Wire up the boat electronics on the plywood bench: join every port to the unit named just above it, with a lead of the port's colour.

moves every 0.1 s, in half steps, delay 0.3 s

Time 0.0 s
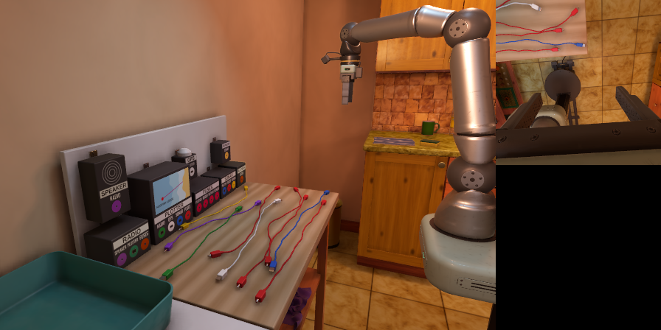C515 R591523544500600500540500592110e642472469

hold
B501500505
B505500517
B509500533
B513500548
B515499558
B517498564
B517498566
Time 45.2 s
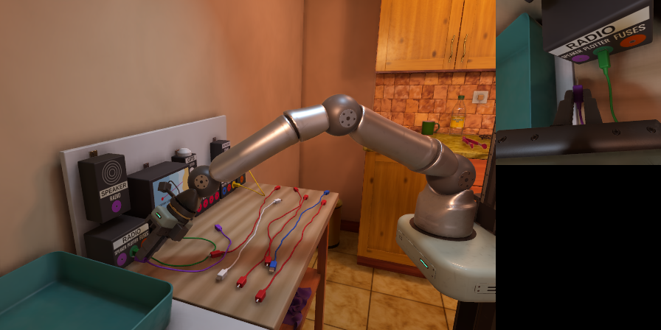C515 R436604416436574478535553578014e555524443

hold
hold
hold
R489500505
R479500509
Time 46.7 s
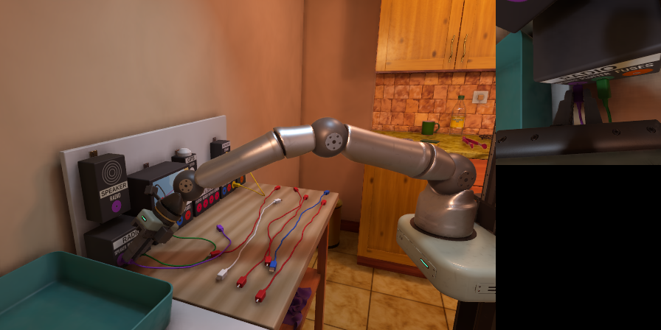C515 R426606421436573478534553578014e550537445

hold
hold
R494500503
R502500498
R504500498
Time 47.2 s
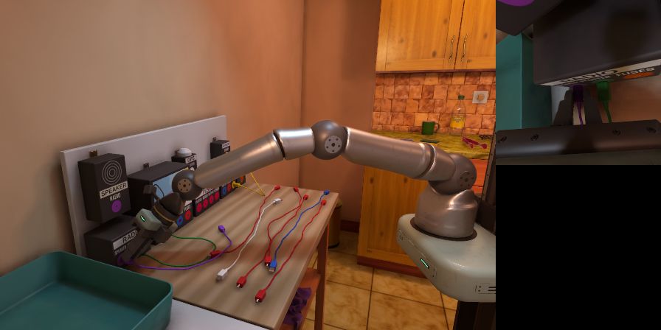C515 R426606421436574478534553578014e549538445

hold
hold
R502500500500500500512
hold
hold
hold
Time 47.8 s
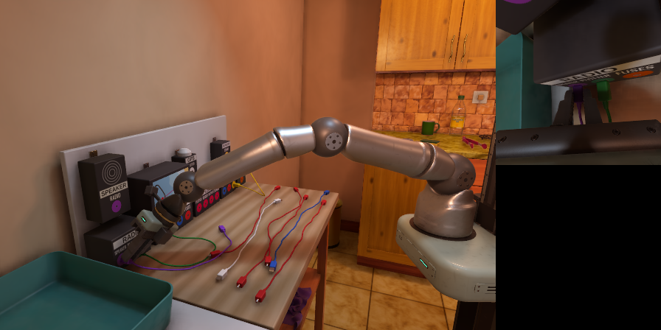C515 R426606421434572479534553578014e550536444

R502496500
R511484507500500498500
R524470517502502496500
R549456537507504489500
R573450552512506482506
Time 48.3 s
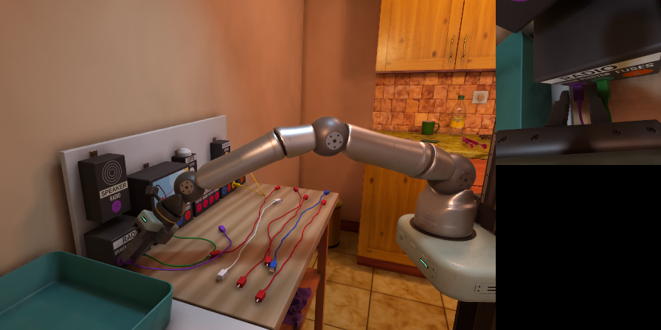C515 R427606421434573479534553578026e550535444

R587454570518510480500
R592468582524514479500
R591480588528520483500
R588490594533524488500
R582502597537524494500
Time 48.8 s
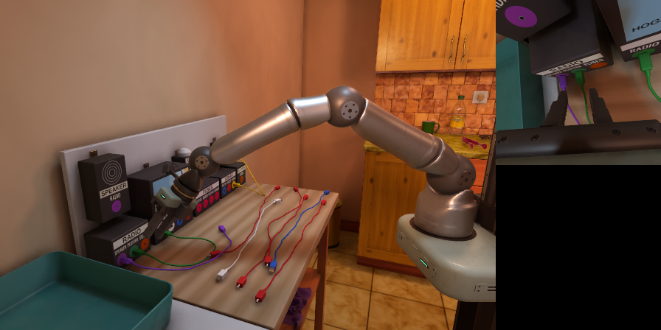C515 R442595433442581489543542580032e560515444

R576512600540524497500
R566524599539520503500
R551536589535516506500
R529538561527512505500
R514536533516506502500
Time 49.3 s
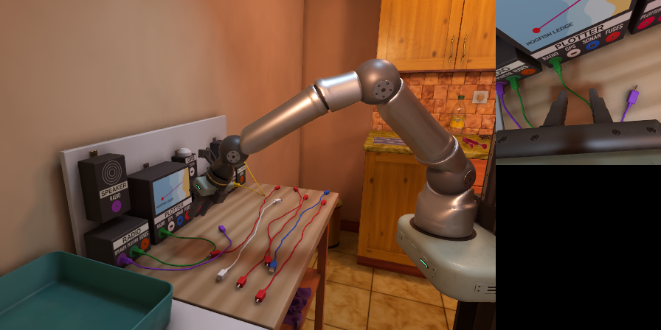C515 R465593459451583526562513577032e574503431

R506522513
R500508504
hold
hold
R504502500500510500500
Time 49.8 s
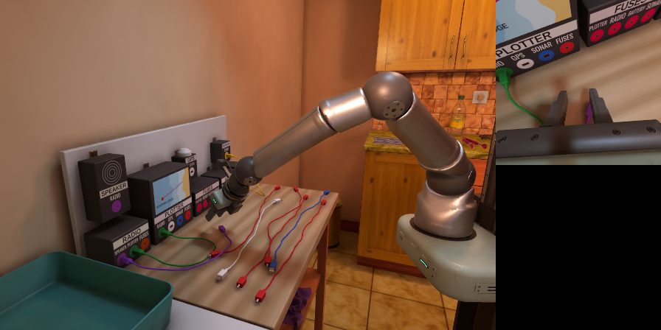C515 R473602473451574546569500573032e574510419

R512504501502524502500
R520508500502540502500
R526512501504550502500
R524522501504546502500
R518534498502534502500
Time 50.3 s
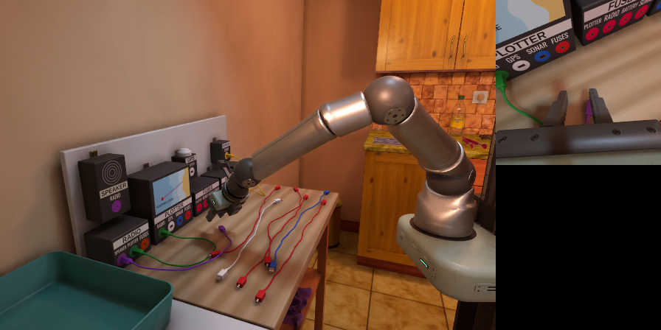C515 R474602473455574550575500566032e573514415

R508536501502518502500
R502532502
R500518500
R500506500500500500468
hold
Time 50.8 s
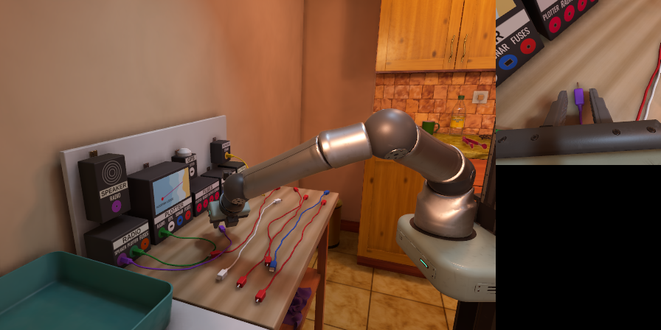C515 R480609473474572565593500537032e571529405

hold
hold
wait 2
R500482500
R500460498498498500500
R495430489498494502500
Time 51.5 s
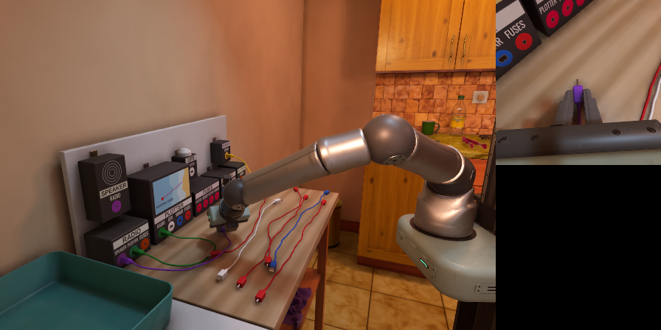C515 R480612473475572565593500536014e570531404

R489406479498490504500
R481396462495484507500
R472396449491476509500
R464404436490470513500
R459416426488468516500
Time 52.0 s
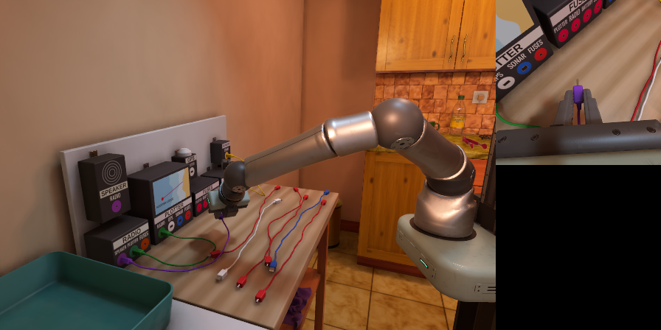C515 R478597470470572563591502541014e575521406

R452432417486466516500
R445448412482466518500
R439464407480464518500
R435478407480464518500
R429494408478466519500
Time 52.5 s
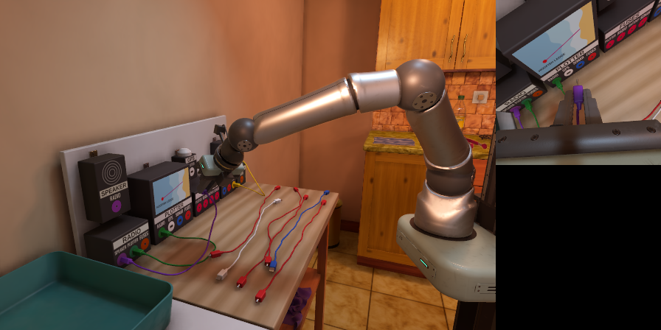C515 R468572452447573543576518563014e585504412

R424510416478468517500
R420526441480474515500
R422536471483478512500
R426538507489484509500
R432536536493492507500
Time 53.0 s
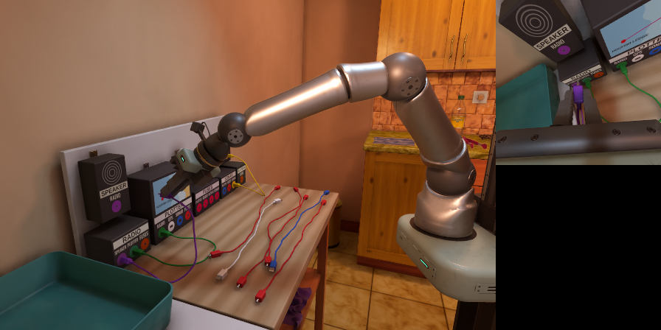C515 R449567427426567509547542577014e579501423

R449528542
R468520536498498500500
R486508520
hold
R500502498
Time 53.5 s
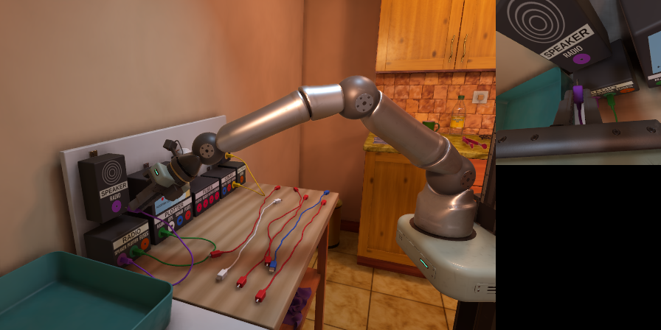C515 R430576428421561494534553578014e563513439

R500502500
hold
hold
R491498505
R481498510
